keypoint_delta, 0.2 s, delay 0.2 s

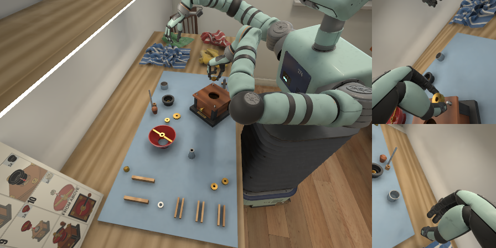R -54 392 875, 0 100 0, -94 1 -35, 17, tips 12 24 105, 18 54 105, 3 54 105. L 121 453 656, -1 100 -3, 98 1 -19, 8, tips 13 -25 104, 13 -53 105, 5 -38 53. Camera 594, 0 76 66, 100 0 0

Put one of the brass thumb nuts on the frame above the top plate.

R500500499504499501495499498t500500500i500500500m500500500 L501510502491499503507499500t501495499i501505499m500501501
